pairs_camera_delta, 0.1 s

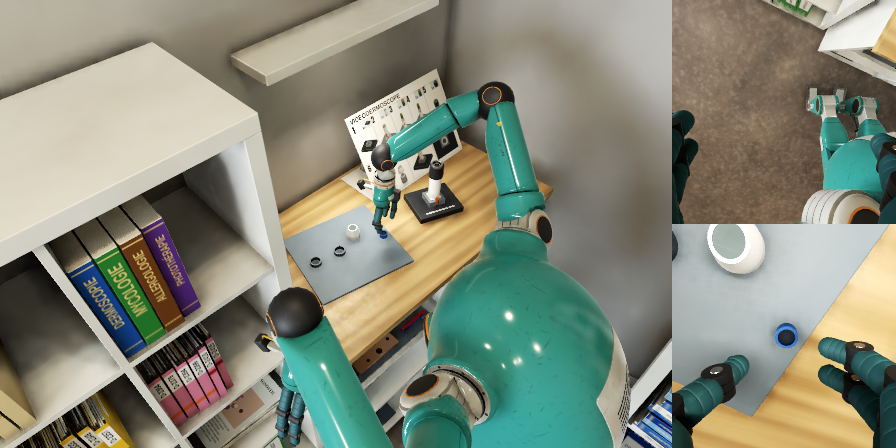R 142 -9 1458, 7 70 71, 45 -65 61, 52, tips 0 -35 146, 12 33 147, -12 34 147. L -39 281 815, 6 69 72, 48 -65 59, 126, tips 0 75 145, 12 -74 147, -12 -74 147. Base. Camera 1120, -6 -70 -71

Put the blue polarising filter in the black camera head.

R: position x=+0 y=+8 z=+8 rotation rx=-0.1 ry=-0.3 rz=+0.3 thumb thumb_x=+0 thumb_y=+0 thumb_z=+0 index index_x=+0 index_y=+0 index_z=+0 middle middle_x=+0 middle_y=-1 middle_z=+0 | L: position x=+0 y=+0 z=+0 rotation rx=+0.1 ry=+0.0 rz=+0.0 | base forward=+0 left=+0 turn_left=+0.0
